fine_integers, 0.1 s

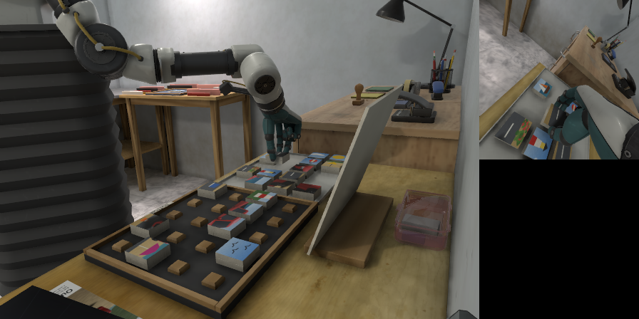R 529 -250 58, 1 0 -100, 75 66 1, 40, tips 15 19 124, 24 74 125, 6 74 125, -10 40 62, -21 40 56. Base. Camera 211 -995 292, 27 92 -29, 95 -29 -5
52932,-24992,5821,12869,28582,51,3965,1511,1942,12443,2410,7390,12542,598,7424,12510,-990,4018,6222,-2069,3955,5600,0,0,0

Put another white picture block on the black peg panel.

49065,-27240,6471,12873,28611,78,2497,1915,5861,11041,2198,5328,11958,523,5459,11830,-993,4022,5957,-2046,4000,5464,-2,7,1
